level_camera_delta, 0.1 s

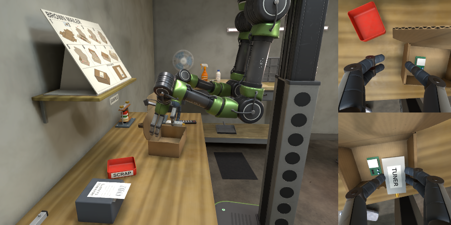R 23 372 1092, -11 99 4, 27 -1 96, 40, tips 0 -28 145, 12 29 147, -12 29 147. L -58 347 896, -25 97 6, 22 0 97, 44, tips 0 31 145, 12 -30 146, -12 -30 146. Base. Camera 498, 0 28 96, 100 1 0

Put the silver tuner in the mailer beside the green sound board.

R487541490500496503485t500515496i500486497m500487497 L500500500500500500499t500500500i500500500m500500500 B500500500
